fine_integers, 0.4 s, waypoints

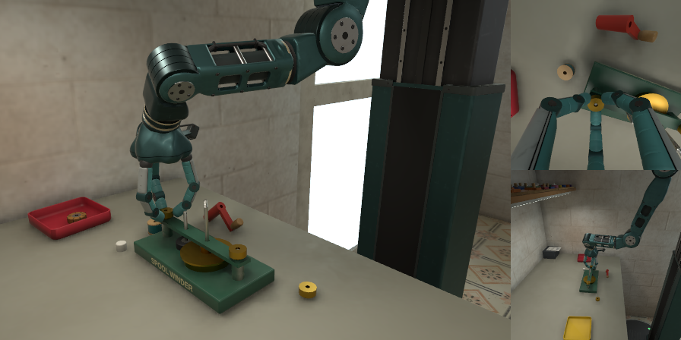R 434 -109 74, 0 0 -100, -5 100 0, 20, tips 0 -18 152, 16 9 152, -16 9 152. Base. Camera 628 484 340, -51 -80 -31, -84 54 0
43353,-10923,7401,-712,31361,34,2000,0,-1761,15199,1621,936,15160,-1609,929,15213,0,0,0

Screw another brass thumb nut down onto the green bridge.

43445,-10970,7369,14453,27939,16,547,0,-957,14844,666,420,14670,-517,291,14674,1,0,0
